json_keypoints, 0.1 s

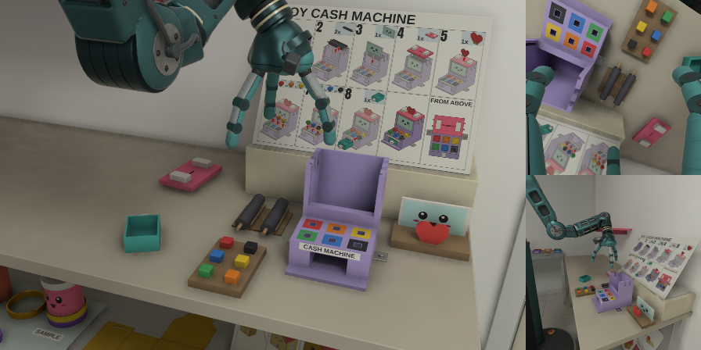R 433 200 196, 0 0 -100, -65 76 0, 148, tips 0 -84 153, 73 42 153, -73 42 153. Base. Camera 63 -446 456, 43 80 -42, 89 -46 3
{"arm": {"points": [432.9, 200.5, 315.7, 486.9, 136.1, 195.8, 378.6, 264.3, 195.6], "thumb": [0.0, -84.2, 152.5], "index": [72.7, 42.0, 152.6], "middle": [-72.7, 42.0, 152.6]}, "base": [0.0, 0.0, 0.000]}

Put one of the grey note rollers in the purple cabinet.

{"arm": {"points": [432.7, 200.1, 315.8, 486.8, 135.8, 195.8, 378.4, 264.0, 195.8]}, "base": [0.0, 0.0, 0.058]}
